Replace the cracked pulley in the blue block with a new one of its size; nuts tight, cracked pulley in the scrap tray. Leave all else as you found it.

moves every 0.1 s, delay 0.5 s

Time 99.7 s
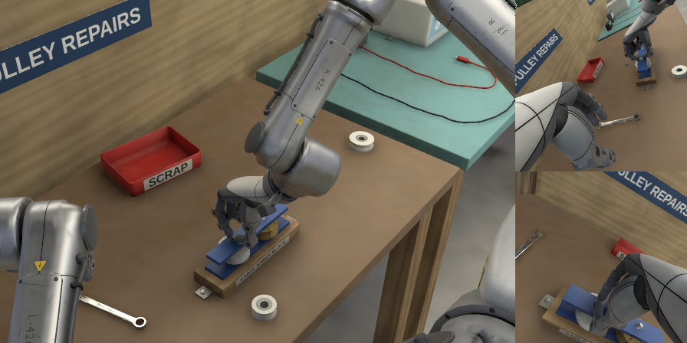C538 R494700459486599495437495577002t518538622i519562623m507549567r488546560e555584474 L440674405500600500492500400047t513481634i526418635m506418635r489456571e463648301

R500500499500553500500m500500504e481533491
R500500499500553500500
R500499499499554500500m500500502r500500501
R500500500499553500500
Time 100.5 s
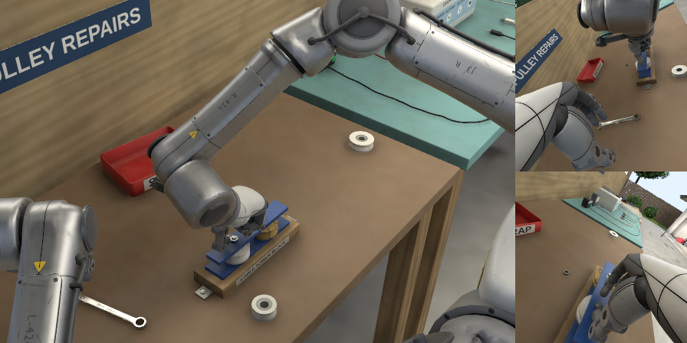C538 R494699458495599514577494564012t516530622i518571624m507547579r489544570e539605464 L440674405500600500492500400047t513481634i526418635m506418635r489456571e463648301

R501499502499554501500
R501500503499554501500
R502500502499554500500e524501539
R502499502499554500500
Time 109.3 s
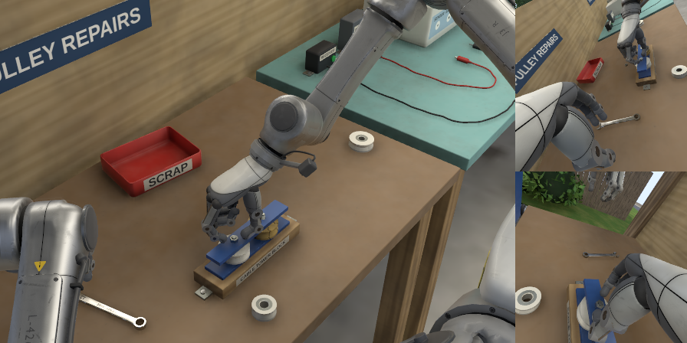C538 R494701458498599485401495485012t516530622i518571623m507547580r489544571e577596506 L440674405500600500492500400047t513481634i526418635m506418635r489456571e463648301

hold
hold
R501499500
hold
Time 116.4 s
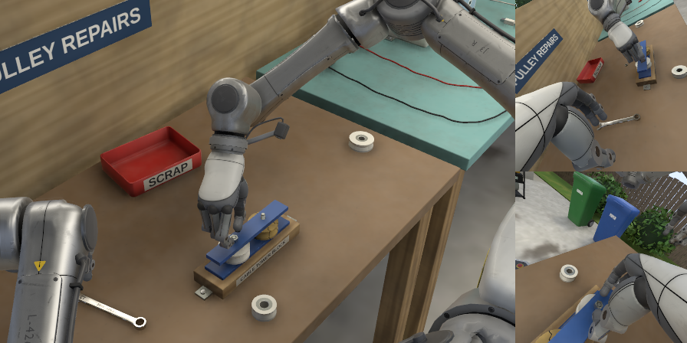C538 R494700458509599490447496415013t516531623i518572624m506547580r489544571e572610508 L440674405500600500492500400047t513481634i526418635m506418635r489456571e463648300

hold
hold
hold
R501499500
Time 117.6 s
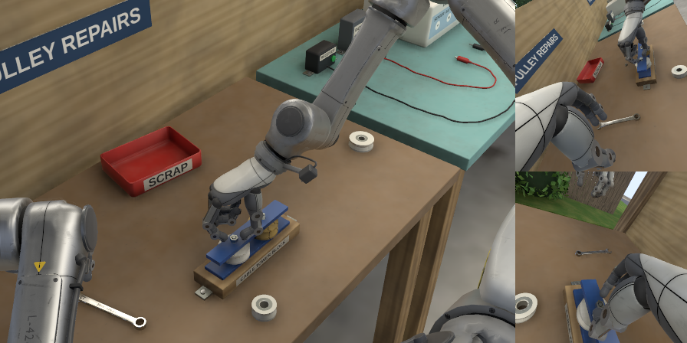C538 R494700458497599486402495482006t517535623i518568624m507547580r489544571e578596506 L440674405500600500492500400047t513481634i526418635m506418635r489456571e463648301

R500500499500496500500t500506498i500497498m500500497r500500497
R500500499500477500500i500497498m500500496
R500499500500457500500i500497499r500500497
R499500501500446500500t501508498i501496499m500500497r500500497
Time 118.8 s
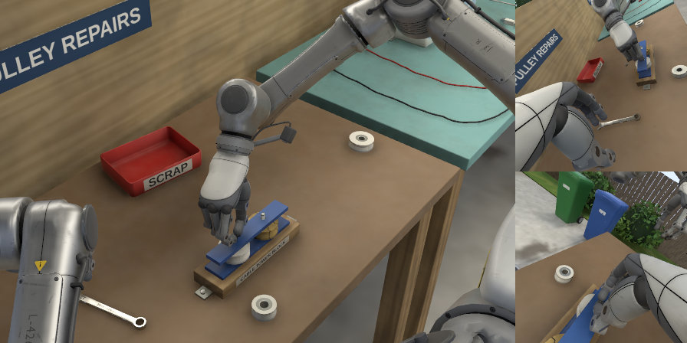C538 R494700458511599492475495403000t518539623i519562623m507547573r489545564e567615506 L440674405500600500492500400047t513481634i526418635m506418635r489456571e463648301

R502500497501443500500
R502500497501443499500
R502500498501443499500
R503500498501443500500e489478467
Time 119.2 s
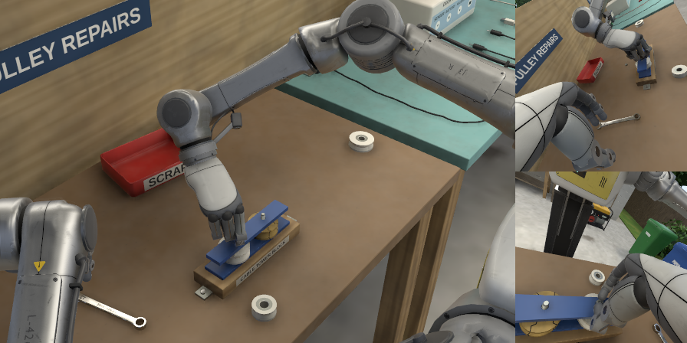C538 R494700458514599502554495416000t518540623i519563623m507547569r489546561e548622489 L440674405500600500492500400047t513481634i526418635m506418635r489456571e463648301

R503500498501442500500
R503500499501442499500
R503499500501443499500
R503499500500443500500
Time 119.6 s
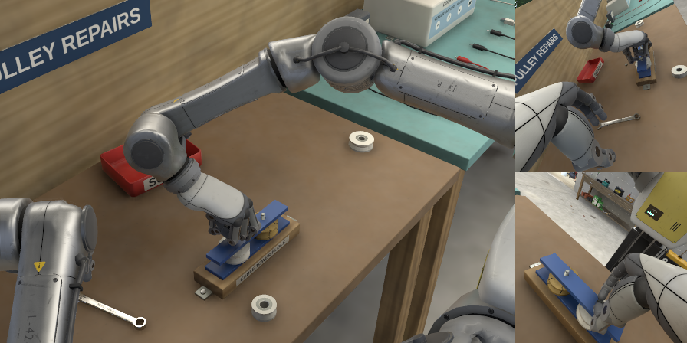C538 R494700458507599512598495483000t518540623i519563623m507548568r489546560e539619473 L440674405500600500492500400047t513481634i526418635m506418635r489456571e463648301

R503499501500443500500e513467498
R502499501500443499500
R502499501501444499500
R502499502500445500500
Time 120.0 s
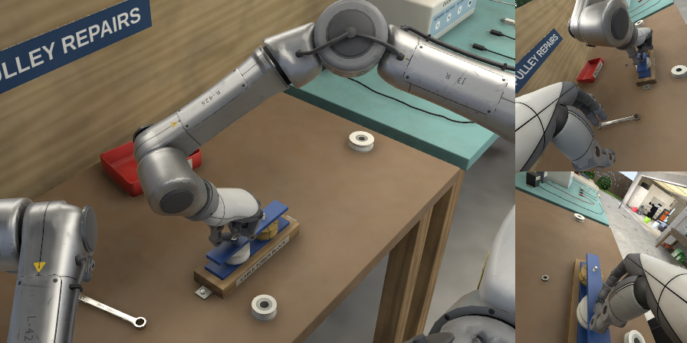C538 R494700458496599514579495561000t518540622i519563623m507548568r489546560e539605465 L440674405500600500492500400047t513481634i526418635m506418635r489456571e463648301

R501499502500445500500e523478521
R501499502500445500500
R501499501500448500500t501506498i501495499
R502499501500464500500t500502499i500498499
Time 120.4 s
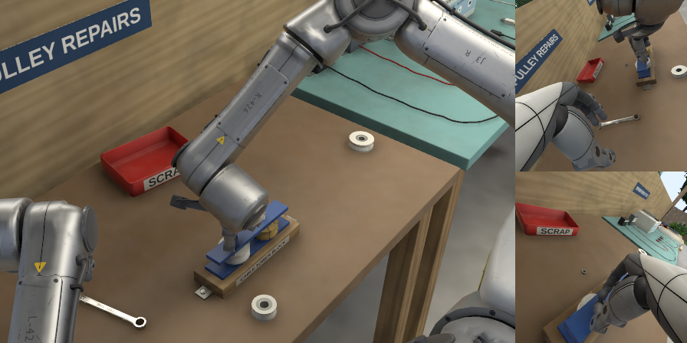C538 R494700458487599507507494600000t518540623i519563623m507548568r489546560e546591466 L440674405500600500492500400047t513481634i526418635m506418635r489456571e463648301

Rt500499500i500501500e507499508
R501499500500517500500
R500498500500541501500t500498500i500501500
R500498499500553500500t499496500i499503500m500499503r500499502e472513470
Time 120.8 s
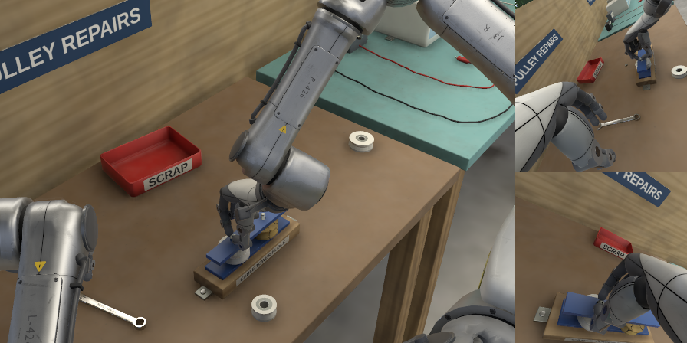C538 R494700458487599495433495574000t518540623i519563623m507548568r489546560e557583477 L440674405500600500492500400047t513481634i526418635m506418635r489456571e463648301

R501498499500555500500t499493500i499506500m500499506r500499505
R501498499500555500500t499493500i499507500m500498508r500499506
R501498499500555500500m500500507r500499506
R501498499500555499500i500501501m500500506r500499505
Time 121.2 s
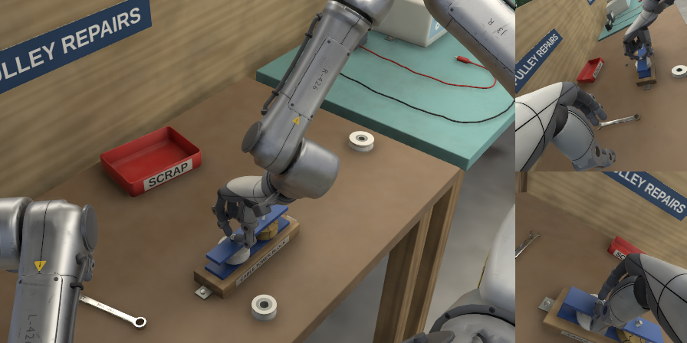C538 R494699458486599496444495582001t518539623i519564623m507548568r489546560e556584475 L440674405500600500492500400047t513481634i526418635m506418635r489456571e463648301

R501499499500555499500r500499504
R500500499500555500500e483535494
R500500499500554500500
R500500499500554500500r500500501
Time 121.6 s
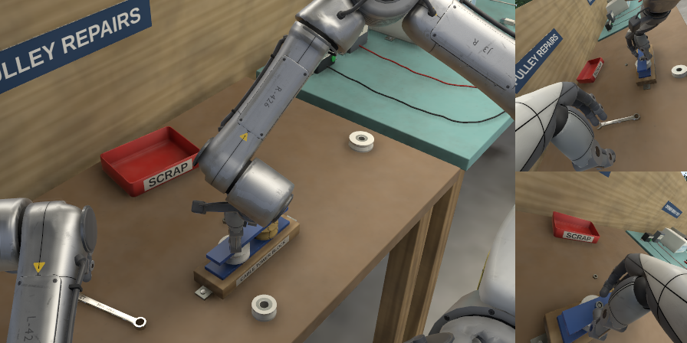C538 R494699458487599508519495598011t517532622i518571623m507546576r489545567e546592466 L440674405500600500492500400047t513481634i526418635m506418635r489456571e463648301

R501500500499554500500
R501500501499554500500
R501499501500554500500
R501499501500555500500
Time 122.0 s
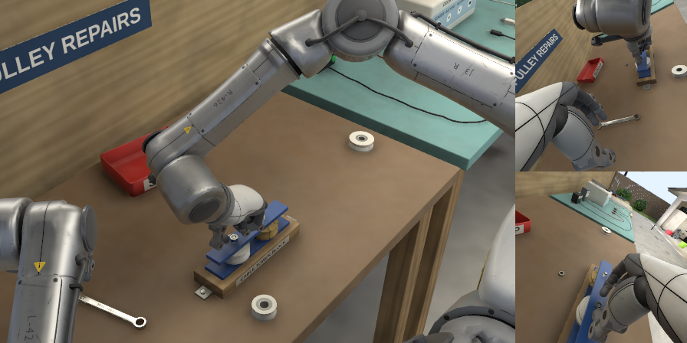C538 R494699458497599515583495556012t516531623i518571624m507547579r489544571e539605464 L440674405500600500492500400047t513481634i526418635m506418635r489456571e463648301

R501499501499554500500e513516531
R502499502499554500500
R502499502499554500500
R502498502499555501500
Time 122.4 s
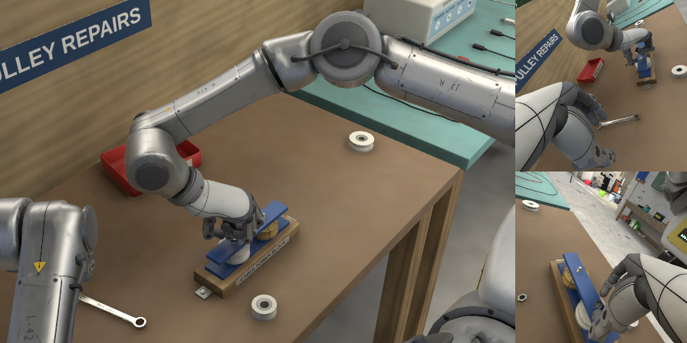C538 R494699458508599513598495482012t516531623i518571624m507547579r489544571e539618472 L440674405500600500492500400047t513481634i526418635m506418635r489456571e463648301

R502498502499555501500e539490544
R503498501498555501500
R503498501498555501500
R502498501499555501500
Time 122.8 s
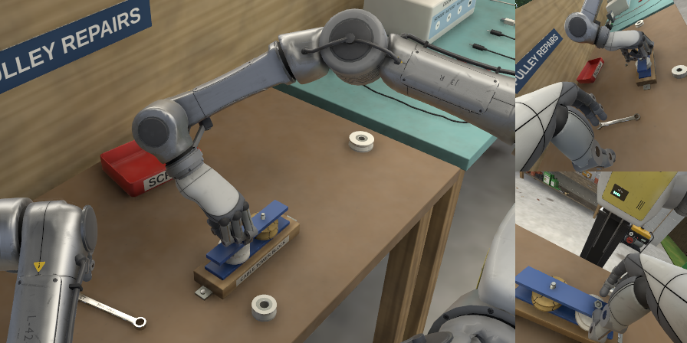C538 R494699458514599505557495418012t516531623i518571624m507547579r489544571e547620487 L440674405500600500492500400047t513481634i526418635m506418635r489456571e463648301

R502499501499554501500
R503500500499554501500
R503500500499555501500
R502500499499554501500
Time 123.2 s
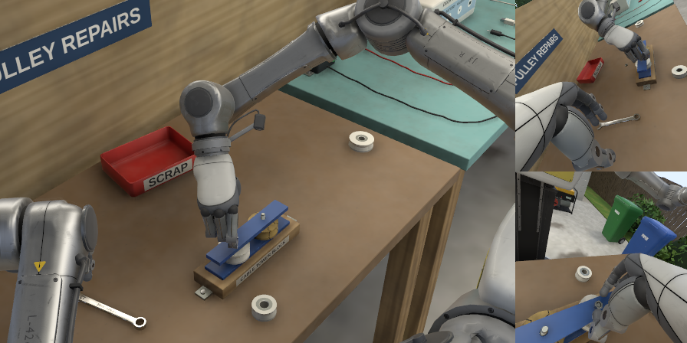C538 R494699458513599493482496402012t516531623i518571624m507547579r489544571e565614504 L440674405500600500492500400047t513481634i526418635m506418635r489456571e463648300

R502500500499551501500
R502500500500533501500
R502500501
hold
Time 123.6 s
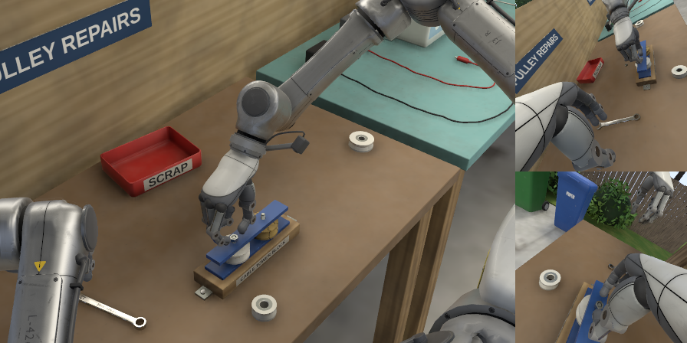C538 R494700458504599487418496443012t516531623i518571624m507547579r489544571e578604510 L440674405500600500492500400047t513481634i526418635m506418635r489456571e463648300

hold
hold
hold
Rt501504500i500496500
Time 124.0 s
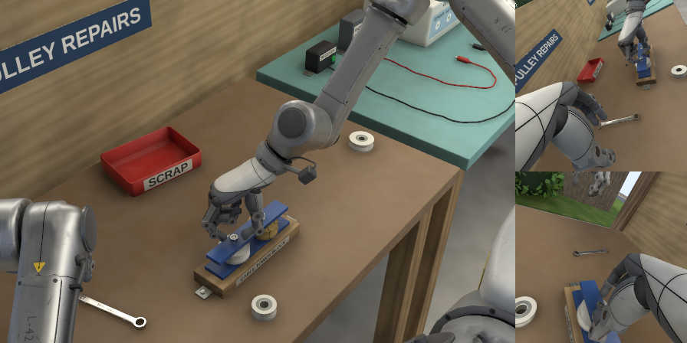C538 R494700458497599486401495488012t516531623i518571624m507547579r489544571e577595505 L440674405500600500492500400047t513481634i526418635m506418635r489456571e463648301

Rt501506500i500494500
Ri501494500
Rt501506500i501494500
Rt500503499i500497499
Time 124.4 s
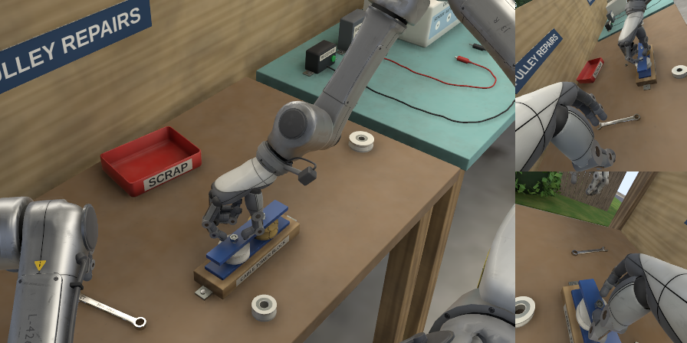C538 R494700458497599486401495488012t516531623i518571624m507547579r489544571e577595505 L440674405500600500492500400047t513481634i526418635m506418635r489456571e463648301

Rt500504499i500496498r500500499
Rt501505498i501494497m500500497r500500497
hold
R501499500500488500500m500500496r500500497
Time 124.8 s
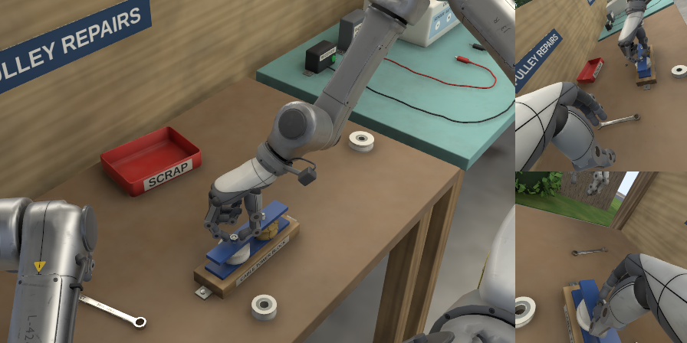C538 R494700458497599486401495488002t517537623i519564624m507547579r489544571e577595505 L440674405500600500492500400047t513481634i526418635m506418635r489456571e463648301

R500499499500466500500t501506498i501495498m500500497r500500497
R500500501500449500500t501507498i501494498m500500497r500500497
R500500502500443500500m500500497r500501497
R499500501499443500500t501508497m500500497r500501497
R499500501499443500500t501508497i501494497m500500497r500501497e462530484
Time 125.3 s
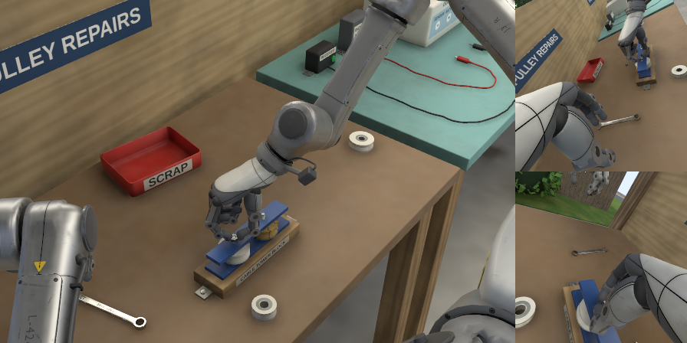C538 R494700458497599486401495486000t518539622i519562623m507547577r489544569e578596506 L440674405500600500492500400047t513481634i526418635m506418635r489456571e463648301

R499500500500443500500t501508497m500500497r500501497
R498500499500443500500t501508497m500501498
R499500499500443499500
R499500498501443499500t501508497m500501499r500501499
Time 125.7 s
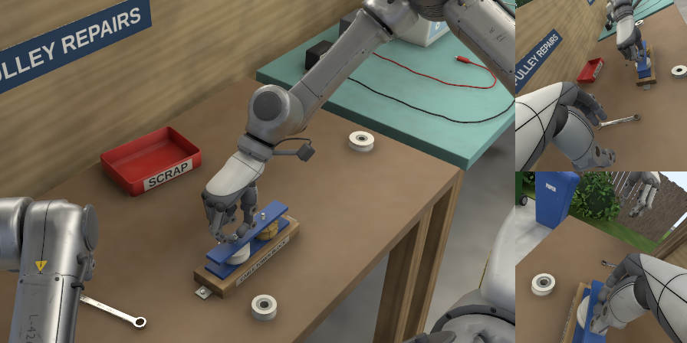C538 R494700458507599488435495424000t518538622i519561624m507547573r489545565e574611510 L440674405500600500492500400047t513481634i526418635m506418635r489456571e463648301

R500500498501442500500
R501500498501442500500e463506448
R501500497501443500500
R501500497501443500500
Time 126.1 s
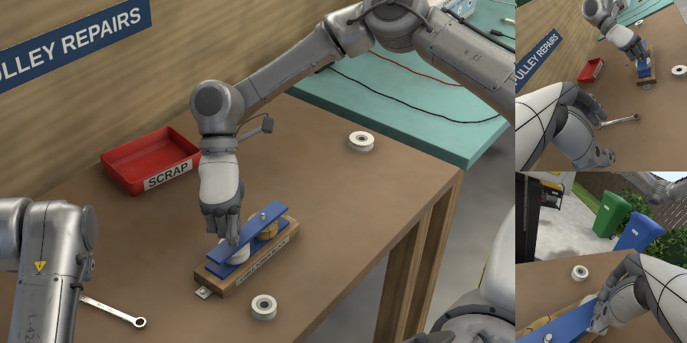C538 R494700458513599496512494401000t518539622i520562623m507547569r489546561e556620497 L440674405500600500492500400047t513481634i526418635m506418635r489456571e463648301

R502500498501442500500
R502500498502442500500
R502500498502442500500e496471474
R502499498501442500500
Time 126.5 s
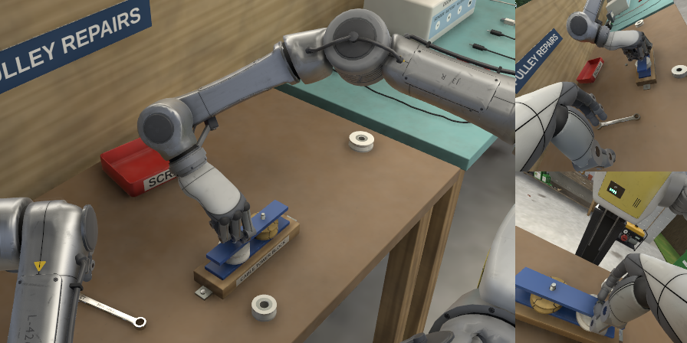C538 R494700458512599507582494443000t518539622i519562623m507548568r489547560e542621478 L440674405500600500492500400047t513481634i526418635m506418635r489456571e463648301

R503499499500443500500
R503500500500443500500
R503499500501443500500e514467499
R502499500501442500500
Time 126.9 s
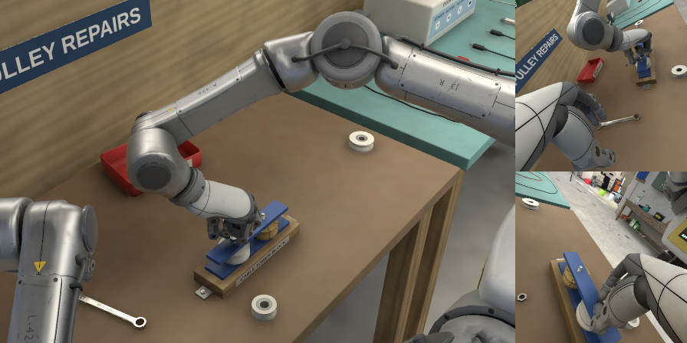C538 R494700458502599514597495522000t518539622i519562623m507548568r489547560e538611467 L440674405500600500492500400047t513481634i526418635m506418635r489456571e463648301

R502499500500443499500
R502499501500443499500e523476519
R502499501500443500500
R502499501500443500500
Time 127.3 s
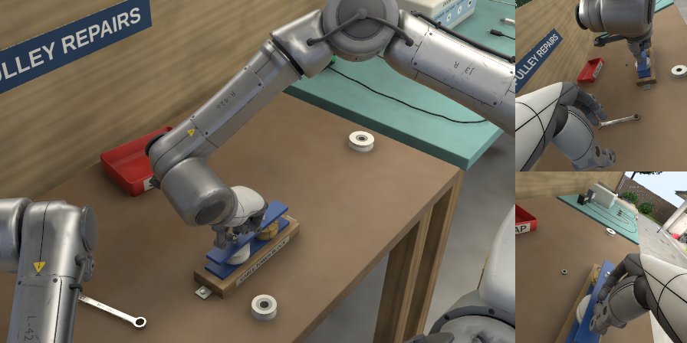C538 R494700458490599511549495587000t518539622i519562623m507548568r489547560e543596465 L440674405500600500492500400047t513481634i526418635m506418635r489456571e463648301

R502499501500454500500t500504499i500497499e524492528
R502500501500474500500t500499500i500500499
R502499500500501500500i500501500
R501498499499530500500t500499500
